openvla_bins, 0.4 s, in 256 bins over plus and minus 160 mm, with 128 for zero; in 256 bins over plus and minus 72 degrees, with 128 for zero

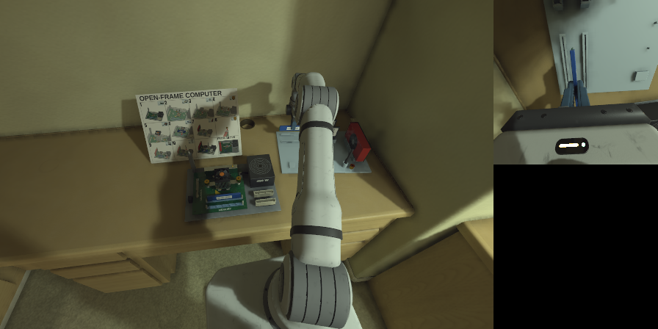R 221 -183 1046, 1 64 77, 3 77 -64, 6. Camera 778, 0 -64 -77

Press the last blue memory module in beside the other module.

85 152 73 128 126 127 0
